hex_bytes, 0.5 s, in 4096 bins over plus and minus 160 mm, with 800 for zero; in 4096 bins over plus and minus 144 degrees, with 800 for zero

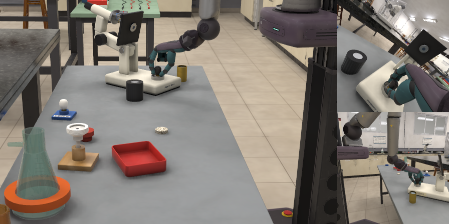R -29 465 1777, -29 95 11, -89 -31 34, 14, tips 15 33 123, 24 61 125, 6 63 125, -10 41 58, -21 41 52. Camera 529, 0 33 95, 100 -1 0

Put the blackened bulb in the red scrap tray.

80081C7B07B87FF801FF37FE8127F47FE7EC7F98007F17FD80580D7F37FA8117F0
